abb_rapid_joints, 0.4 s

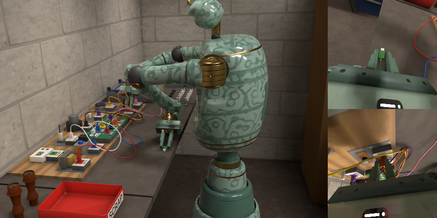R joints 88 46 -100 71 141 -72 -55, 554 -251 56, 1 50 -86, -100 3 0, 15. L joints 94 -9 -134 108 141 -123 69, 265 150 19, 2 82 -58, 100 -1 1, 23. Torso joints 362. Base. Camera -35 1532 641, 20 -93 -31, -98 -20 -4
T_ROB_R: MoveAbsJ [87.6,46.3,-100.5,71.2,140.6,-72.5,-55.1], vmax, fine, tool0;
T_ROB_R: g_MoveTo 14.7;
T_ROB_L: MoveAbsJ [93.7,-8.8,-133.7,108.2,140.7,-122.6,68.9], vmax, fine, tool0;
T_ROB_L: g_MoveTo 22.8;
Set_torso [362.0];
Set_base [0.0,0.0,0.0];

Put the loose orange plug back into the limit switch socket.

T_ROB_R: MoveAbsJ [87.2,46.2,-100.1,70.7,141.0,-72.7,-55.6], vmax, fine, tool0;
T_ROB_R: g_MoveTo 29.7;
T_ROB_L: MoveAbsJ [93.6,-8.8,-133.7,108.0,140.7,-122.6,68.8], vmax, fine, tool0;
